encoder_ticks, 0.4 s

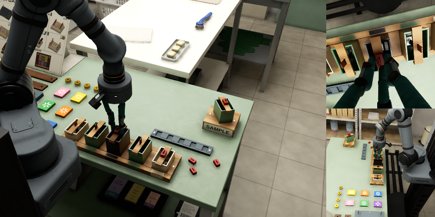R joints -53 99 18 129 -9 37 -88, 349 -78 108, 1 0 -100, -52 85 -1, 20. Torso joints 792. Base. Camera -326 -527 847, 71 31 -63, 42 -91 3
1447,3179,2257,3516,1944,2473,1046,20,792,0,0,2048

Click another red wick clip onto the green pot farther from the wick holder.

1451,3175,2242,3513,1939,2493,1039,29,792,0,0,2048
